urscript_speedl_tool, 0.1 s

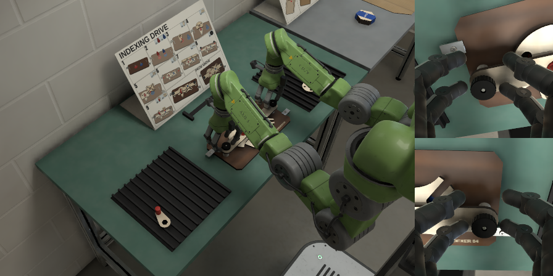R 216 1060 1037, 0 100 0, 62 0 78, 37, tips 18 -26 147, 18 27 147, -18 26 146, -18 -26 147. L 49 1060 846, 0 100 0, 83 -1 55, 37, tips 19 27 147, 18 -26 147, -18 -26 146, -18 26 146. Base. Camera 1114, 0 78 63, 100 0 0

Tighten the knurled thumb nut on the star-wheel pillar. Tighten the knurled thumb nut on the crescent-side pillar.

speedl(in_tool([0.000, -0.028, 0.001, 0.00, 0.00, -1.84]), a=5) # right
rq_move(180) # right
set_thumb([0.000, 0.000, 0.000]) # right
set_index([0.000, 0.000, 0.000]) # right
set_middle([0.000, 0.000, 0.000]) # right
set_ring([0.000, 0.000, 0.000]) # right
speedl(in_tool([-0.003, -0.031, -0.004, -0.03, 0.01, -1.79]), a=5) # left
rq_move(181) # left
set_thumb([0.000, 0.000, 0.000]) # left
set_index([0.000, 0.000, 0.000]) # left
set_middle([0.000, 0.000, 0.000]) # left
set_ring([0.000, 0.000, 0.000]) # left
set_base([0.000, 0.000, 0.00])
